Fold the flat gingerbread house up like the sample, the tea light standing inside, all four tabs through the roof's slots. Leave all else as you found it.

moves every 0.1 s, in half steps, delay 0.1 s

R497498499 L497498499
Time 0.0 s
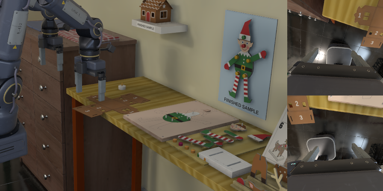C518 R455621618500600500570500429110e415519565 L407620704500600500570500428110e341524683

B503500506
B510500520
B518501538
B525502552
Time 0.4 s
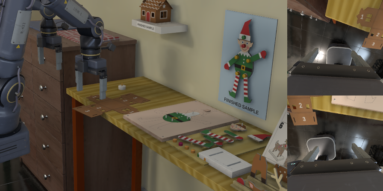C518 R456620624500600500573500432110e418519568 L404619708500600500573500431110e340524684

B530502560
B530502560
L500500500 B526501553
R497498497 B519501540
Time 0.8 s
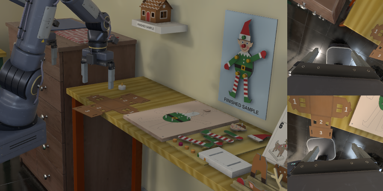C518 R459621652500600500583500445110e430519590 L394620727500600500583500445110e334524692

B511501523
hold
hold
hold
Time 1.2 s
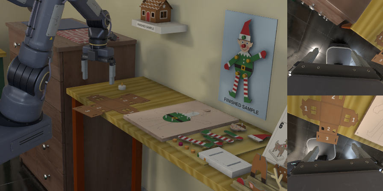C518 R458620661500600500587500450110e434519600 L389619732500600500586500450110e331524694

hold
hold
hold
R500500502502498500460 L500498498500500498460
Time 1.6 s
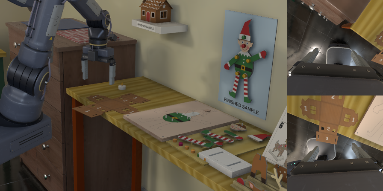C518 R458621661500600500586500450110e434519600 L389620732500600500586500450110e331524695

R505502524508490498460 L508500490498504492460
R512506549514484497460 L519502482499506486460
R518510572516480497500 L529504472499508484460
R524512587518478496500 L536504466497508484460
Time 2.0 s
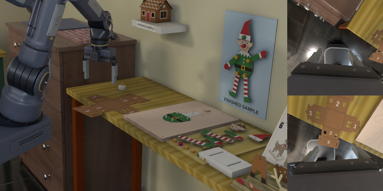C518 R460622668500600506590502457106e435519603 L392620730507600499585494447079e330524694

R525514595518476496460 L538506464496508482460
R525516593518478496473 L538506464498508482471
R525516595518478498500 L538504464498510482500
R525516593518478498500 L538504464496510482500
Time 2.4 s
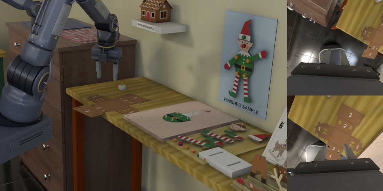C518 R465625688500598518596505473058e440522617 L400622722519598497580483442028e329524694

R525516593520478496500 L538504464496508482500
R523516593520478496500 L536504464498508482500
R521518594518478496500 L536504464498508482500
R520520592518478496500 L538504464496508482500
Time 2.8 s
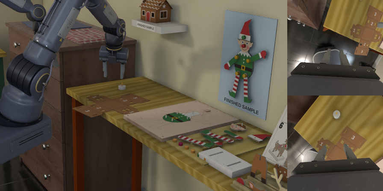C518 R471629709498595531599506490058e447528629 L408623715531595493573472437028e329524695

R520522590518480496500 L538504464496508482500
R520524592520478496500 L538504464498508482500
R516528591520478496500 L536504464498508482500
R513532585518478498500 L536502464496508482500
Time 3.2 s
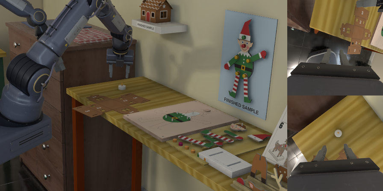C518 R475635728494591542600503507058e455538640 L417624707542590489565462434028e330525697

R507530566518480498500 L527502472496508482500
R503524544518480496500 L520500480497508484500
R500510518512488498500 L510498490498504490500
R499502504
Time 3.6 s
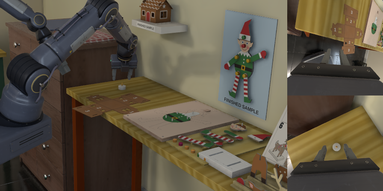C518 R477641741489585551598500522058e462550646 L422624702552584485556453432028e331527700

hold
hold
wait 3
R496498499 L497498496
hold
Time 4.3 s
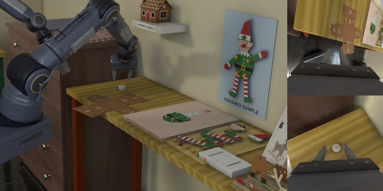C518 R477641741488585552598500522058e464551646 L423624702552584485556453432028e330528701

hold
R498498498
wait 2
R502516500500498498500
R506534501
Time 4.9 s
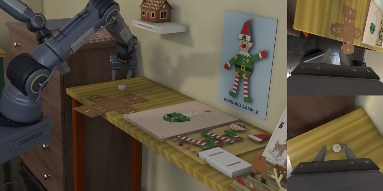C518 R476641741488585552598500522058e463551646 L423624702552584485556453432028e330528701

R504540501
R502530500
R500520498
R500514498
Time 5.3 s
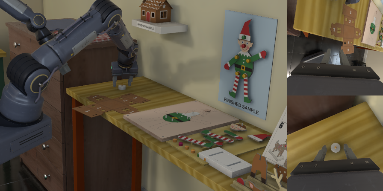C518 R478649741488585551597500523058e465555648 L423624702552584485556453432028e330528701

hold
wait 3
R498498498500500500471
hold
hold
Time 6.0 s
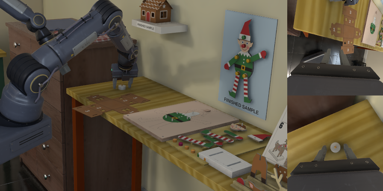C518 R477650741488585551597500523058e466556649 L423624702552584485556453432028e330528701

hold
hold
hold
hold
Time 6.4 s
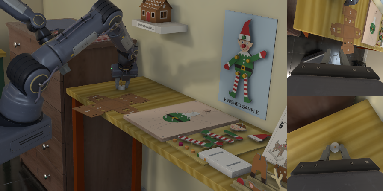C518 R477650741488585551597500523033e466556649 L423624702552584485556453432028e330528701

hold
R495484483500490500500
R492470461500480500500
R489466435500476500500 L498498498
R487474415500476500500
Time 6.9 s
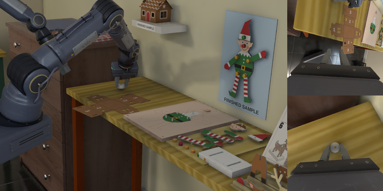C518 R477647736484585550595499531033e467554645 L423624702552584485556453432028e330528701

R485482403500476500500
R484488401500476502500
R484494401500476502500
R484500401498476500500
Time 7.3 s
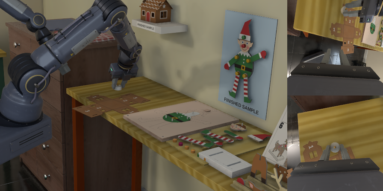C518 R474643716475585547588499547033e470548629 L422624702552584485556453432028e330528701

R484504401498476500500
R485508405500476500500
R485516417500476500500
R487524435500478500500
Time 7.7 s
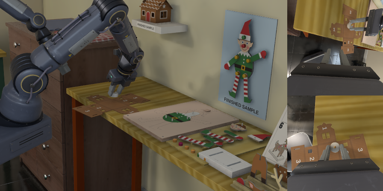C518 R471645696468585542578499562033e471545615 L422624702552584485556453432028e330528701

R493524465498486500500
R497520486
R500510498
hold
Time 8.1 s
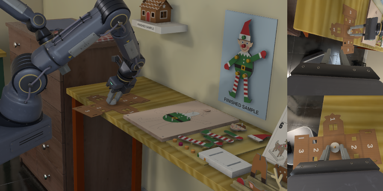C518 R470650689464585538573500569033e473547611 L423624702552584485556453432028e330528701

hold
R498498500500500500512
hold
hold
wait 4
